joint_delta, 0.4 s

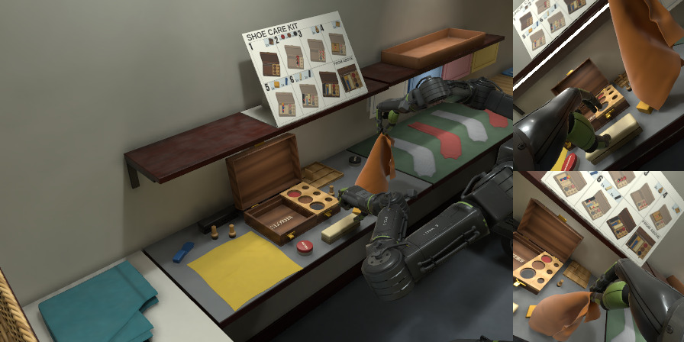R joints 94 11 -72 104 45 -104 79, 500 37 291, 26 0 -96, 96 1 26, 0, tips 15 37 126, 23 49 125, 7 47 126, -10 43 56, -22 42 51. L joints 33 68 -56 134 -1 -55 76, 466 220 92, 49 -8 -87, -86 12 -50, 52, tips 15 -13 124, 24 -80 125, 6 -80 125, -10 -40 66, -21 -39 60. Torso joints 377. Base. Camera -309 1176 913, 69 -54 -48, -64 -77 -6

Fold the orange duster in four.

R499500499500500501499500t502522492i497491497m498491495r500500500l500500500 L499500499499499500500501t500500500i500500500m500500499r500500500l501500500 B500500500
